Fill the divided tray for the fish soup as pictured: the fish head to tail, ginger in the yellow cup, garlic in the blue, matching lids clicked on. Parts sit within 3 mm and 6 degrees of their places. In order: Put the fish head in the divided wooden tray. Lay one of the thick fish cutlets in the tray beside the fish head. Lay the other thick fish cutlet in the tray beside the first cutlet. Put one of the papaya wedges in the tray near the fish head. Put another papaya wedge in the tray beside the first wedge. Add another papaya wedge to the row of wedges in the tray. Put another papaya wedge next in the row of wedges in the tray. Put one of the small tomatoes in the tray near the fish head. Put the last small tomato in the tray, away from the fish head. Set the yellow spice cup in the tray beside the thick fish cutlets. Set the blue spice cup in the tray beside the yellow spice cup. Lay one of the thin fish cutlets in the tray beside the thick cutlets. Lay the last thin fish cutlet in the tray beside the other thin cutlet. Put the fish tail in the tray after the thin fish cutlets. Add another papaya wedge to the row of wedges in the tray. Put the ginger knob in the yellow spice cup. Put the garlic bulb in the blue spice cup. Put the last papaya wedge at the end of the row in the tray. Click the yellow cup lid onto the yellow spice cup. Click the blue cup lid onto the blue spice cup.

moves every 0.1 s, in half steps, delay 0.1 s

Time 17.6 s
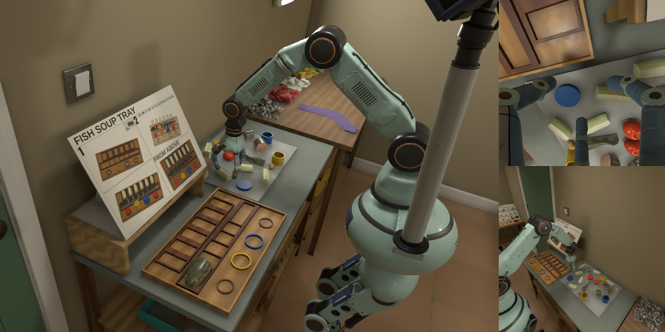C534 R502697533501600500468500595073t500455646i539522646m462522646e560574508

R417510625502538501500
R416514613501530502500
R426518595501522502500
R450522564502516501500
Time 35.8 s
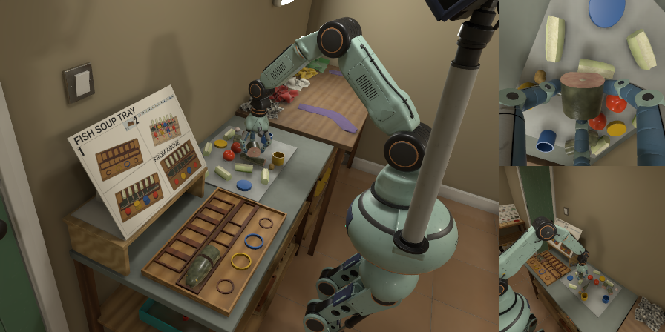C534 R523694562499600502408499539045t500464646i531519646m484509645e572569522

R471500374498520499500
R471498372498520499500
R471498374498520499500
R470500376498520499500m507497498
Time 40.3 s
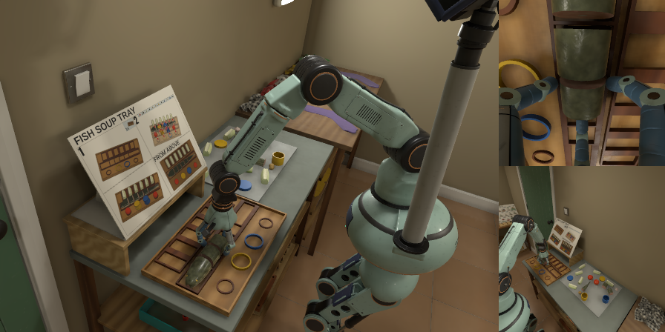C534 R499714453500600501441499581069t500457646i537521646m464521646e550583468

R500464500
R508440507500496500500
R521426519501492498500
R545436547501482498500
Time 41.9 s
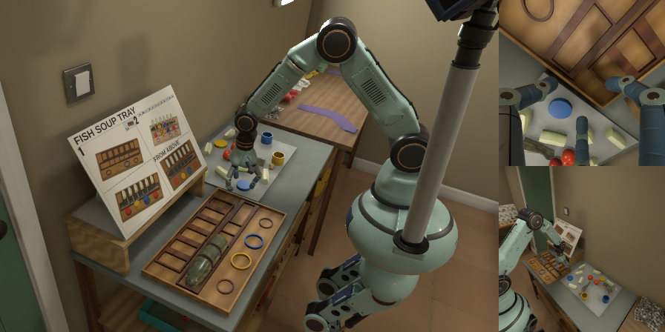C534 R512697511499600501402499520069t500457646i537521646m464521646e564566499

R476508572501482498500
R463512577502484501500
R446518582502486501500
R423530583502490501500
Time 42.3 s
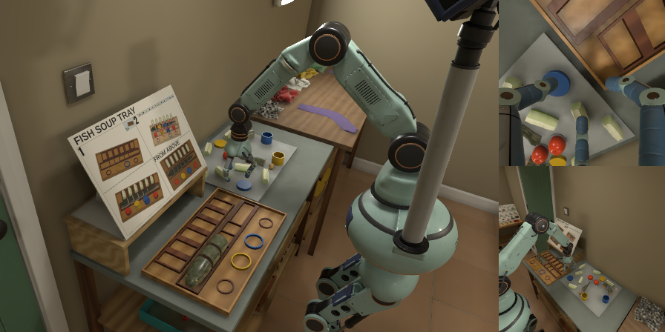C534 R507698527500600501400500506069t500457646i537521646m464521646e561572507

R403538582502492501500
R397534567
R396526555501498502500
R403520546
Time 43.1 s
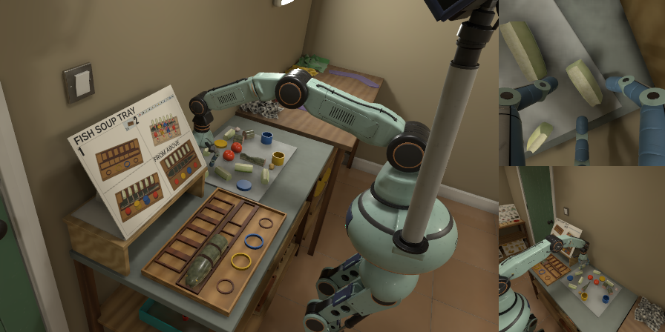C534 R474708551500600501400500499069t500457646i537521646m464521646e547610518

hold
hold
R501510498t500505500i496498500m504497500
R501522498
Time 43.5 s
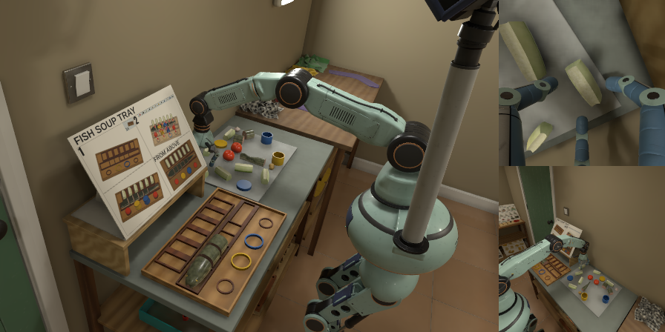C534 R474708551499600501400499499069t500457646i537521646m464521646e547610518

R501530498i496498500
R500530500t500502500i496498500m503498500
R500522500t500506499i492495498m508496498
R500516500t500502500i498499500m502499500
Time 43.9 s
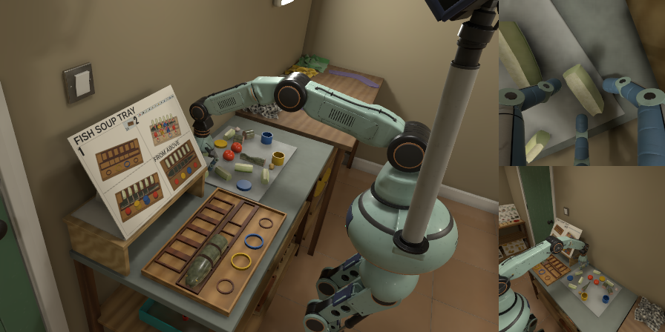C534 R474713551499600501400499499060t500462646i533519647m468519646e546613518

R500508500t500500501i501501500m499501500
Rt500498501m496502501
hold
hold
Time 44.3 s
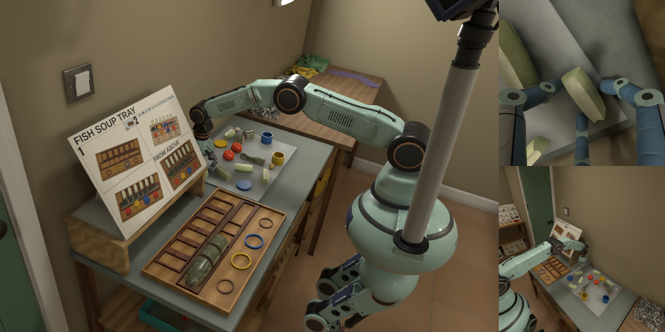C534 R474716551499600501400499499057t500463647i531518646m469518646e546615518

Rt500507499i495497500m505497500
Rt500511499i490494500m510494500
Rt500511500
Rt500503499i496498499m504498499
Rt500504498i493496497m506497497
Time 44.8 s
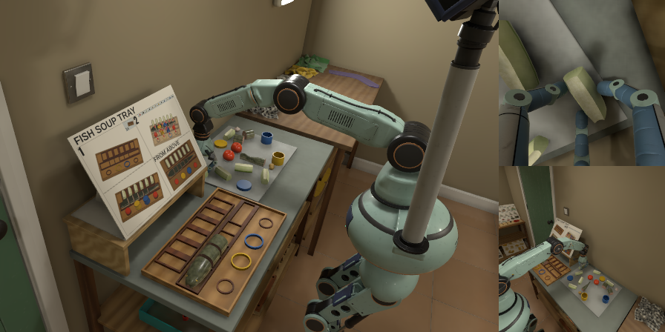C534 R474716551499600501400499499044t500471646i526515646m474515646e546615518

Rt500504497
Rt500507498i491495497m507497498
Ri492495497
Ri492494497m506499499
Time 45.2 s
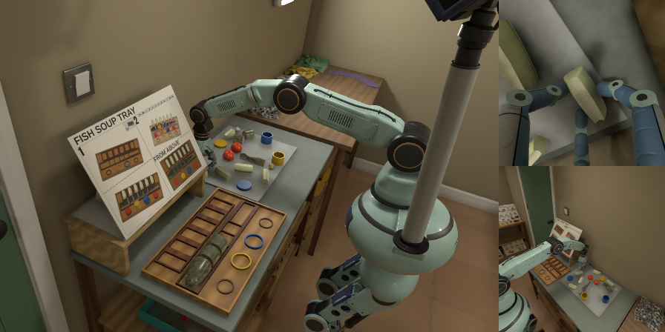C534 R474716551499600501400499499038t500474645i525515646m477512645e546615518

Rt500504499
Ri491494497
R507498498
R539486482
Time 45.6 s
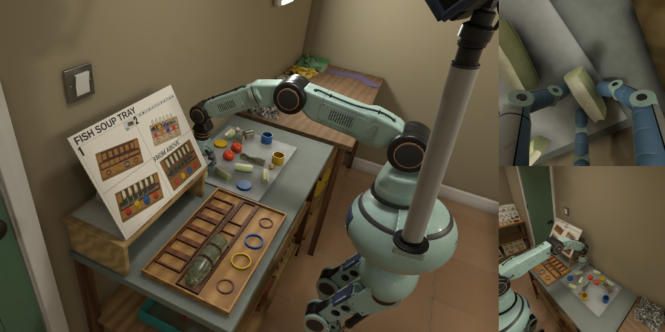C534 R474716551499600501400499499037t500475645i525515646m477512645e546615518

R573470463
R593446448498498499500
R597420439
R587420424
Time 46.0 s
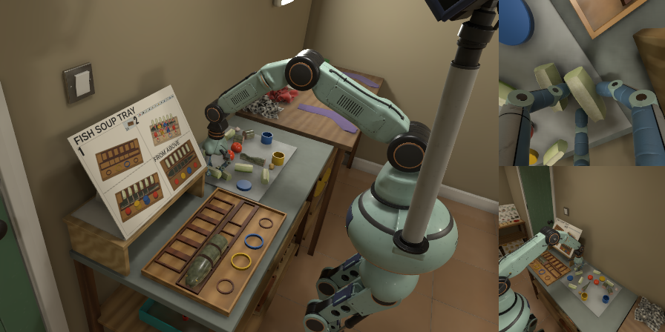C534 R487710544499600501400499499037t500475645i525515646m477512645e551594515

R570442404m506500499
R545468399499498498500
R525482401
R512490403499498498500
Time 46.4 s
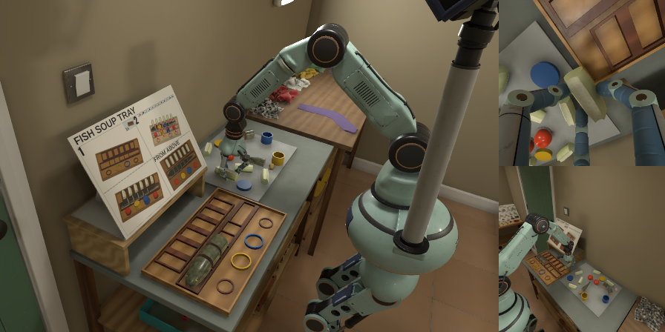C534 R503696522498600501400498497037t500475645i525514646m478513646e561572505

R506496404499498498500
R502498402
R501500400498496499500
R488500400
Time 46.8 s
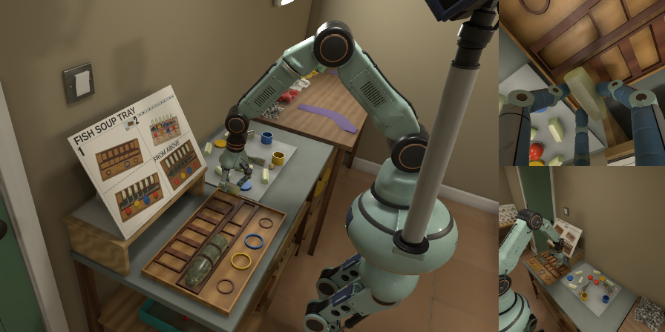C534 R504695501499600501400499496037t500475645i525514646m478513646e561567494

R469500401500496500500
R457500398500496500500
R457500391498496499500i491494496m505501498
R454500388498496499500
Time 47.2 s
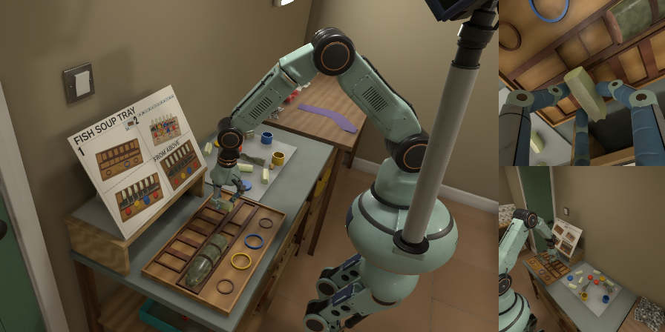C534 R498695478499600501400499493037t500475645i525514646m478513646e559569483

R446500388498496499500
R434502393498496501500
R423504402499496502500
R416512410499496502500
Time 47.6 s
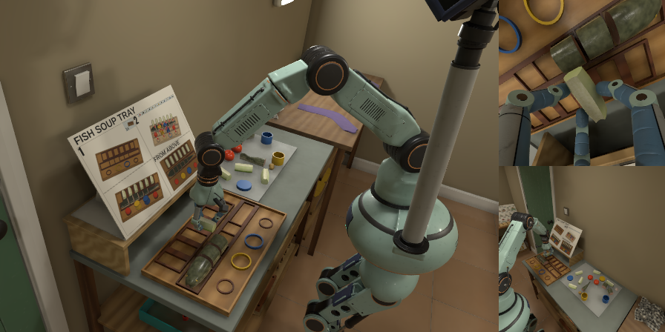C534 R485695454500600501400500490037t500475645i525514646m478513645e553578471

R414522418
R431542438
R458566465499498502500
R479568487
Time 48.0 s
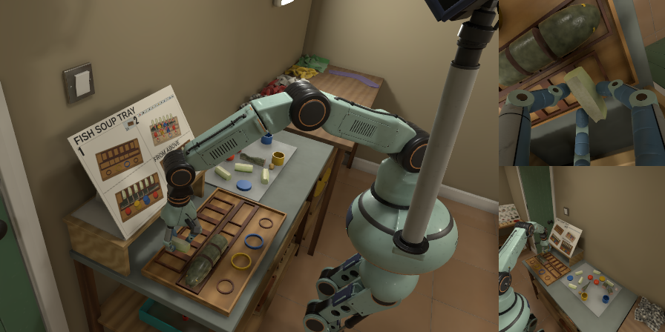C534 R469702438500600501401500489037t500475645i525514646m478513645e544597460

R487550500
R493528504
hold
hold
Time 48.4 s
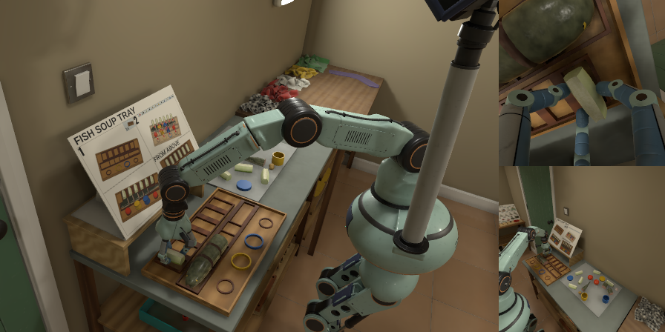C534 R467712438499600501401499488037t500475645i525514646m478513645e541609459

hold
hold
R499502502500502500500
R501506502498506499500
R501508502498506499500
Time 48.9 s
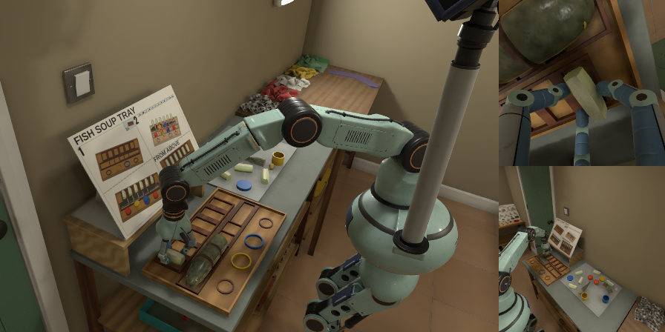C534 R467712438499600501401499489037t500475645i525514646m478513645e541609459

R499508502
R498508499
R500508500
R500506500
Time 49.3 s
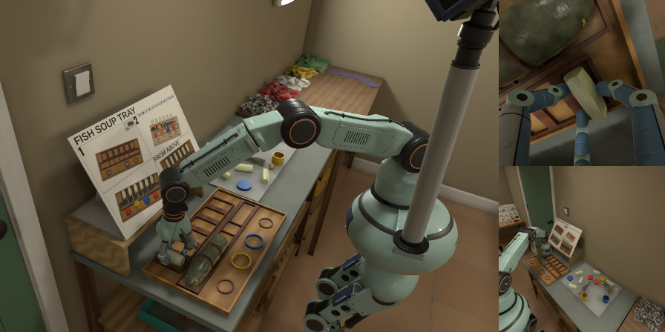C534 R467714438499600500400499491037t500475645i525514646m478513645e541610459

hold
hold
Rt500503500i491495497m504501500
Rt500501500i496498499m502500500
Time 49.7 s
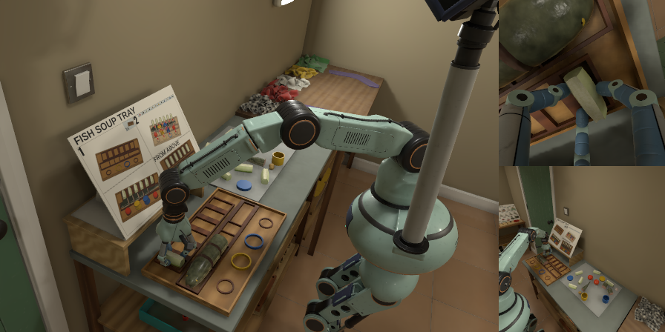C534 R467714438499600500400499491037t500475645i525514646m478513645e541611459

Rt500499500i501500500m499500500
Rt500498500i502501500m498501500
Rt500496500i504502500m496503500
Rt500493500i504502500m495504500
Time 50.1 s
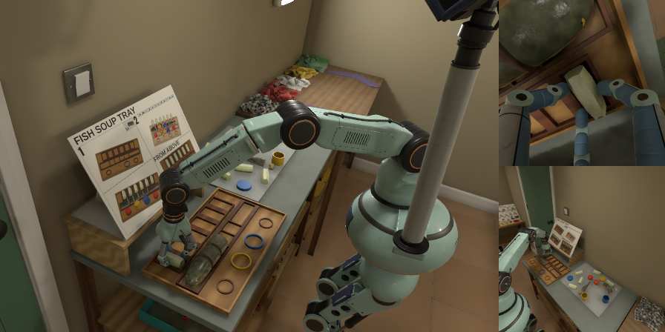C534 R467714438499600500400499491041t500473646i527515646m477514646e541611459

Ri503502500m495503500
Rt500495500
Rm497501501
hold
hold
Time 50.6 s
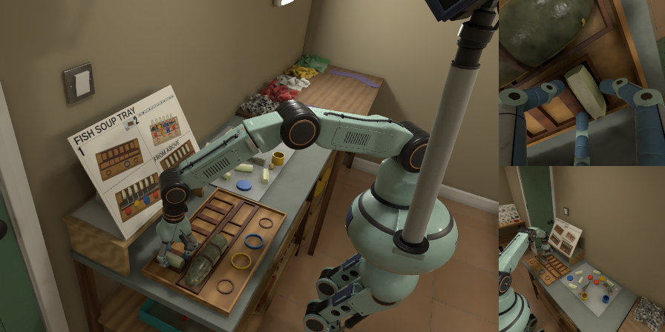C534 R467714438499600500400499491053t500466646i530517646m471517646e541611459

R505484497t500497501i502501500m498501500
R511464497m498501500
R518438503
R528426517501496498500t500499500
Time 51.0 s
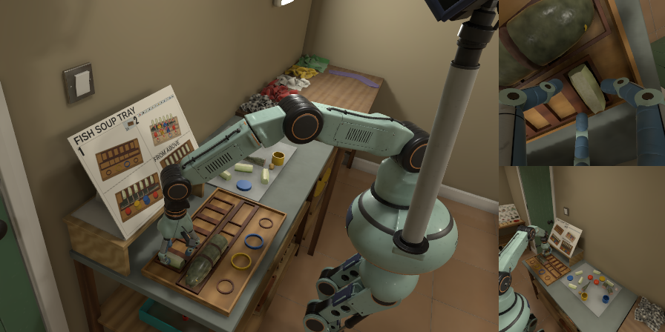C534 R468709438499600500400499491057t500463647i532518646m469518647e542606459

R555438539501492498500
R582460560501488498500
R594478570500484500500
R593490574501482498500
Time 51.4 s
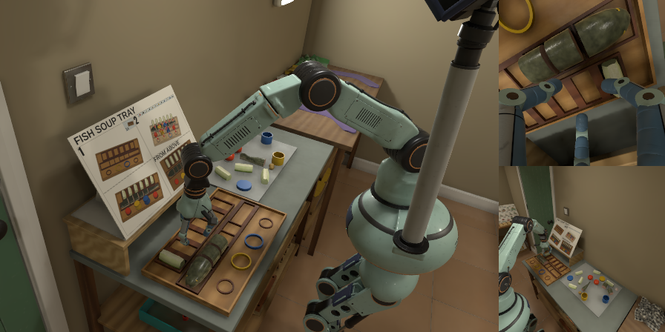C534 R482698448499600500401499484058t500463647i532518646m468518647e549586465

R591496581501480498500
R586500588502478499500
R573500597502478499500
R561500604501476498500
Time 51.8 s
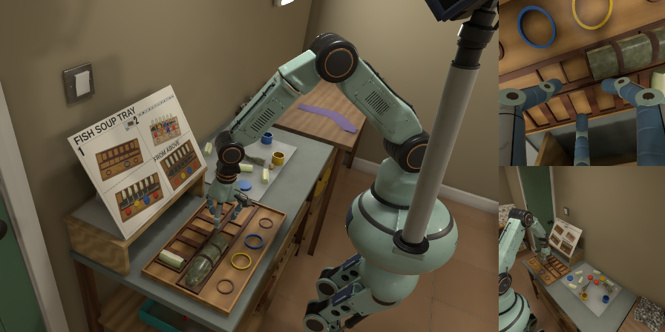C534 R501697466498600500405498469058t500463647i532518646m468518647e558570474

R544500613501474498500
R528500617501476498500
R512500620501478498500
R498500620502478499500
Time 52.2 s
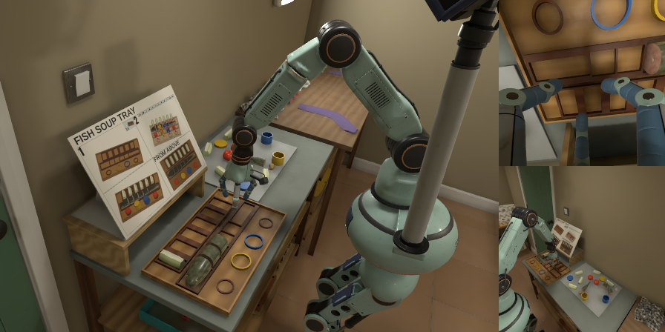C534 R510697491499600500412499452058t500463647i532518646m468518647e562565487

R487500621502478499500
R477502618502480501500
R469504618502484501500
R465506617502486501500
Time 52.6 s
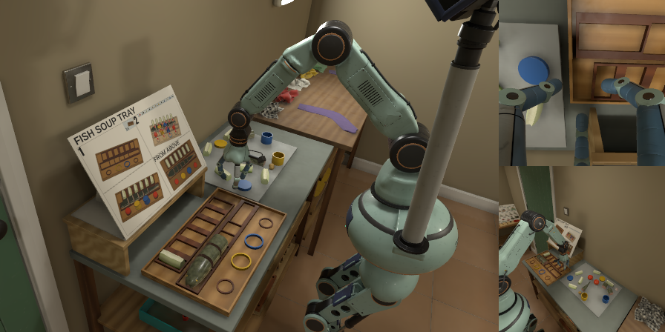C534 R506697517499600500421499439058t500463647i532518646m468518647e562568500

R461510618502486501500
R461518611502488501500
R467530588502492501500
R477540564502494501500
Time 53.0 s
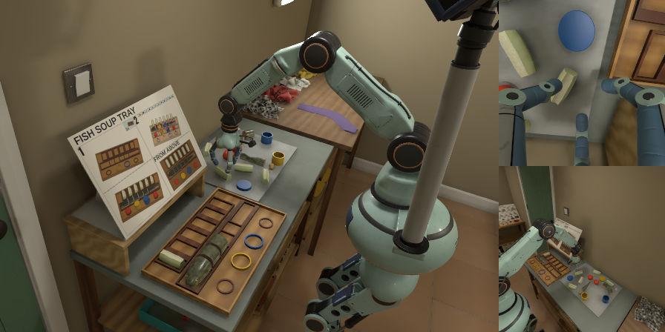C534 R498700542499600500427499431058t500463647i532518646m468518647e558579512

R486540533502496501500
R495532509
R500518500
hold
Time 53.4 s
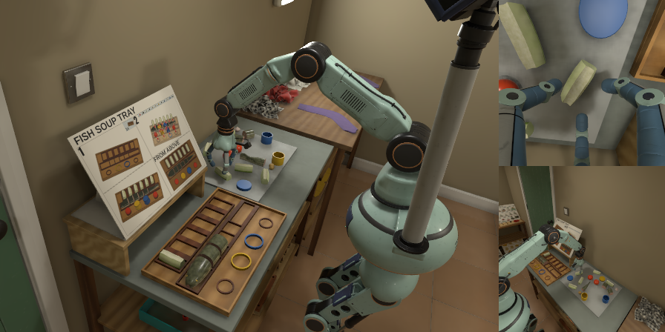C534 R496708548499600500429500430058t500463647i532518646m468518647e555588518

hold
hold
R498510499
R500522500
R500530500500502500500
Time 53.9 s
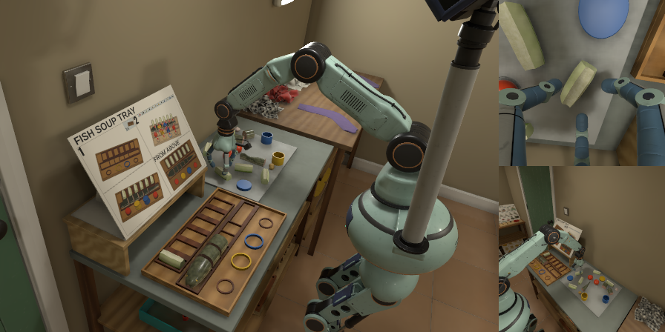C534 R496709548499600501429500430058t500463647i532518646m468518647e555589518

R499528502
R500524500
R500516500
R500510500
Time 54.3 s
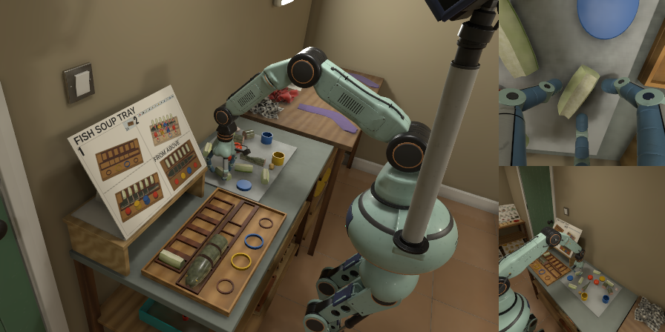C534 R496715548499600501428500430058t500463647i532518646m468518647e553593519

hold
hold
hold
Rt500512500i490494500m510494500
hold
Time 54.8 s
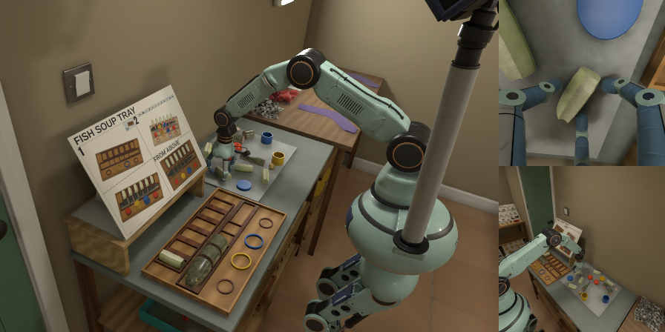C534 R496716548499600501428500430058t500463647i532518646m468518647e553594519

Rt500502500i498499500m502499500
Rt500502498i496498498m505497498
Rt500505497i493496497m507495496
Rt500508498i491495497m509494497
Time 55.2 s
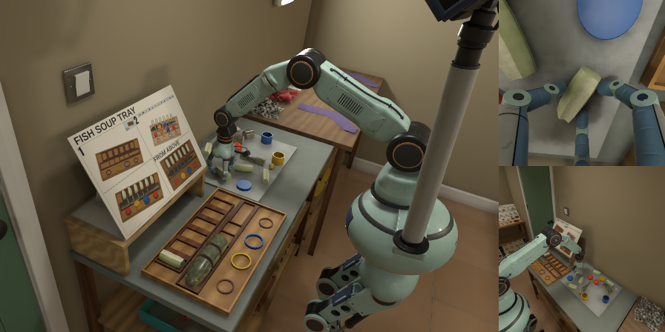C534 R496716548499600501428500430043t500470646i526515646m475515646e553594519

hold
Ri496496499m505496499
Rt500507498m504496499
Ri498496499m503496499
hold
R500492500
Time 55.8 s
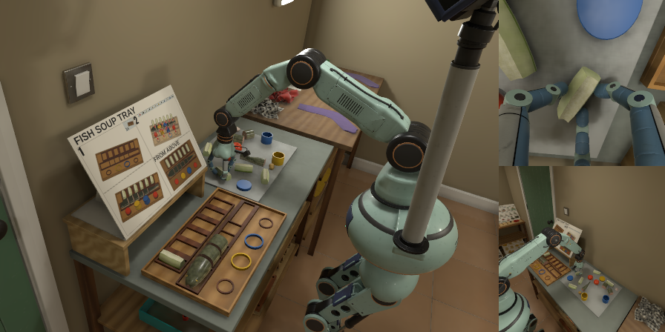C534 R496716548499600501428500430037t500471646i522514645m479513646e553594519

R500476500
R501450496
R505424489500498500500
R515420465500496500500i498495499m503495498
